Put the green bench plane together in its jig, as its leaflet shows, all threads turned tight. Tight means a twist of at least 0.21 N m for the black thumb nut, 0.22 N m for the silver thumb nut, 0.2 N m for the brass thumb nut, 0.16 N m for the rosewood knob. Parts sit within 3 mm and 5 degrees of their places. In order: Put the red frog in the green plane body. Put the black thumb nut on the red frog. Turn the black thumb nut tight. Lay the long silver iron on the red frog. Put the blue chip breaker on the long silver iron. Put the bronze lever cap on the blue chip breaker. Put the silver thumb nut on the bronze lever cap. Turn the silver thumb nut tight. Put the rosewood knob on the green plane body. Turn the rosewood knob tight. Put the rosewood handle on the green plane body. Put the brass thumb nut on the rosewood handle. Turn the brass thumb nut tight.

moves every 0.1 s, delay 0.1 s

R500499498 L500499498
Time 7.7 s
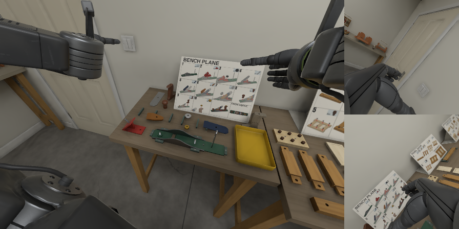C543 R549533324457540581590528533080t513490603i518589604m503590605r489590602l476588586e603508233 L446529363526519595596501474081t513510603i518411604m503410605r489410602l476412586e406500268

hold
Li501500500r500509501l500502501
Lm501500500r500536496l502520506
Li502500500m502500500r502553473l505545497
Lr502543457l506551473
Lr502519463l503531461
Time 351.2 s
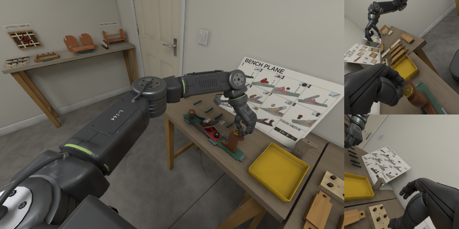C543 R632586267511591541524458587052t511507604i518572605m503572605r492531550l483532545e604578160 L565604337501600499436501577000t507457598i518449605m505453604r492465547l482465543e483558328

L495500501i499517494
Lt508488494m499513493
Lt508487494i497517494m501514493
Lm500515493
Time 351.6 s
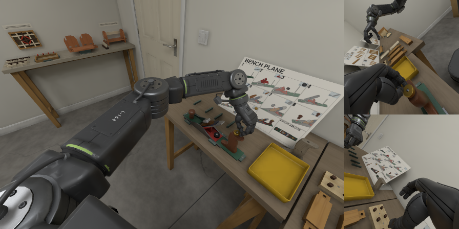C543 R631586267511591541524458587052t511507604i518572605m503572605r492531550l483532545e604578160 L565604337501600499437502578000t509456599i521450606m508452605r492464547l482465543e484558328

Li496517493
L497499500500500500500t507487493m498517492
Li497517493
Li499517493
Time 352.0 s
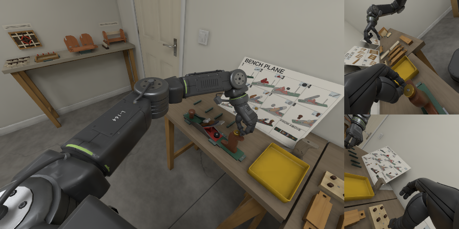C543 R631586267511591541524458588052t511507604i518572605m503572605r492531550l483532545e604578160 L566603336501600498437502578000t510455599i518452606m505452607r492464547l482465543e484558328

Li499517493m500517490
hold
Lt505493496i499512495m499512492r500500501l500500501
Lt503509503i499499499m501500497r500501503l501502502
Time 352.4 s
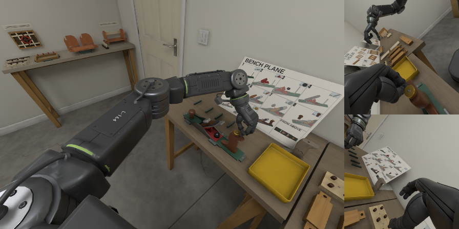C543 R631586267511591541524458587052t511507604i518572605m503572605r492531550l483532545e604578160 L566603336501600498437502578000t513453598i520453605m504456604r492464547l482465543e484558328

Lt500526506i500489500m501485501r500502507l500501504
Lt500530507i500487500m501483502r500501505l501501506
Lt500536507
Lt501540507i500495500r500500502
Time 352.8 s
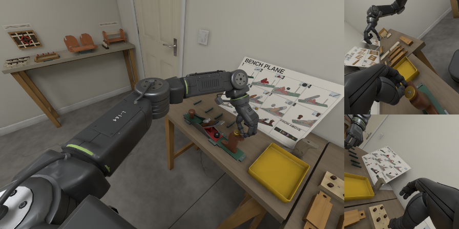C543 R631586267511591541524458587052t511507604i518572605m503572605r492531550l483532545e604578161 L566603336501600498438502578005t511459598i520441605m505441605r492466553l482467549e484558328

Lt503542506l500500501
Lt505544505r500500502
Lt508544503
Lt511531499r500500501
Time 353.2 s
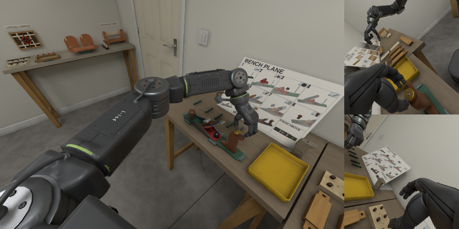C543 R632586268511591541524458588052t511507604i518572605m503572605r492531550l483532545e605578160 L565603337501600498437502578047t513499604i520439605m505439605r492466555l482467550e485558328

Lt503492501
Lt499478502
L500499498t498478501
Lt497487499
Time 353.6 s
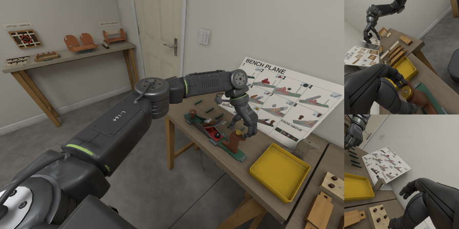C543 R632586267511591541524458587052t511507604i518572605m503572605r492531550l483532545e604578160 L566604336501600499437502578036t515488605i520439605m505439605r492466555l482467550e485558328

hold
hold
L497500501501490501500t499501500
L495500502501478501500t500495499i499503499m500503499
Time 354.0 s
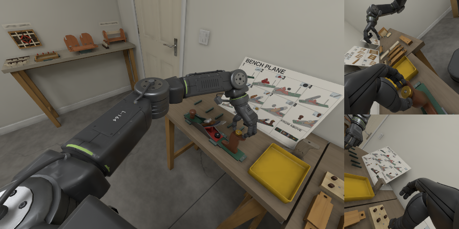C543 R632586267511591541524458588052t511507604i518572605m503572605r492531550l483532545e605578160 L566604336501600499436501576031t513482604i520439605m505439605r492466555l482467550e484558328

L495500503501463501500t500499500i500501500m500501500
L495500502500451500500t500494499i500503499m500503499e461481512
L497500500500444500500t500501501i500499501m500499501e465467507
L498499498499444499500m500499500
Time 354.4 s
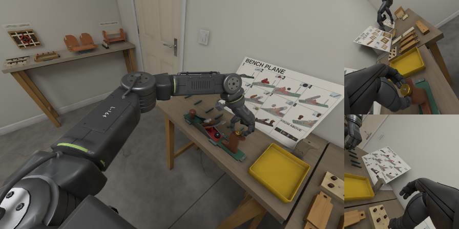C543 R632586267511591541524458588052t511507604i518572605m503572605r492531550l483532545e605578160 L565604337499600500407499536025t513479604i520441605m505442605r492466555l482467550e473552331

L498498497499460498500
Lt500501500
hold
hold
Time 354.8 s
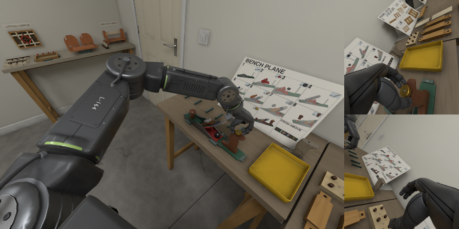C543 R632586267511591541524458587052t511507604i518572605m503572605r492531550l483532545e605578160 L565604337500600499400500502028t513481605i520440606m505440605r492466555l482467550e469544331

L499500500500499500500
hold
hold
hold
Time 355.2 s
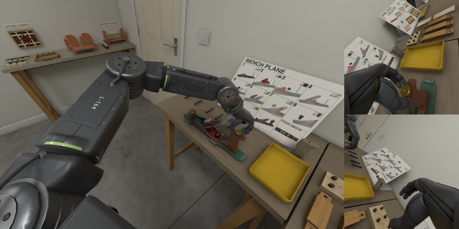C543 R632586267511591541524458587052t511507604i518572605m503572605r492531550l483532545e605578160 L565604337500600499400500501029t513481605i520440606m505440605r492466555l482467550e469543331

L498499500500501500500t500495500i500507500m500504501
L498500500500502500500
L498500500500502500500t500495500i500507499m500505500
L499500499500502500500t500498500i500502499m500506499
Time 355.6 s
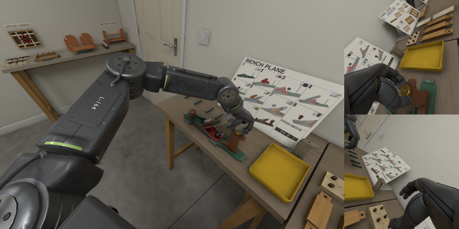C543 R632586267511591541524458587052t511507604i518572605m503572605r492531550l483532545e605578160 L565604337500600499400500503021t513478605i520444606m505444606r492466555l482467550e469544331

L499499499500502500500t500501500m500506500
L499499499500503500500t500498499i500503499m500501499
L498499500500509500500t501485496i499509498m500505498r500500499l500500499
L498499500500516500500t502476491i498513496m500509495r500500497l500500498
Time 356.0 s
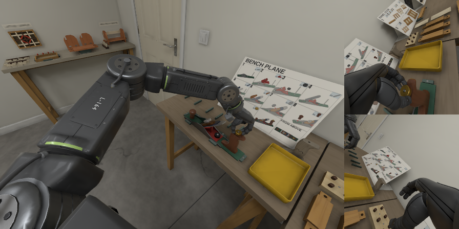C543 R632586267511591541524458587052t511507604i518572605m503572605r492531550l483532545e605578160 L565604337500600499400500507019t513477604i520445605m505447605r492466555l482467550e469545331

L498499500500521500500t502476491
L499499499500523499500i498514496m500510496r500500498l501500498
L499499499500524499500m500510496r500500498l501500498
L499499499500524499500t499476491i497516495r500500498e514515498
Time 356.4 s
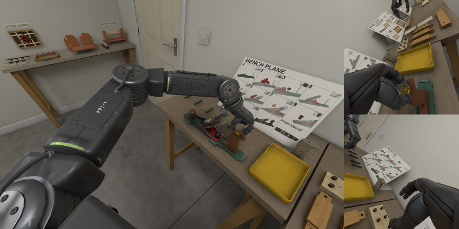C543 R632586267511591541524458588052t511507604i518572605m503572605r492531550l483532545e605578160 L565604337500600499405500531016t516475604i521445606m505448605r492466552l483467547e471552332

L498499498500525500500t498473489i497517494m500511495r500500498l500500498
L498499498500524500500t497470487i497519493m499512494r500500498l500500498
L498499498500519500500r500500498
L498499497500514500500t499471487i497520492r499500498l500499498
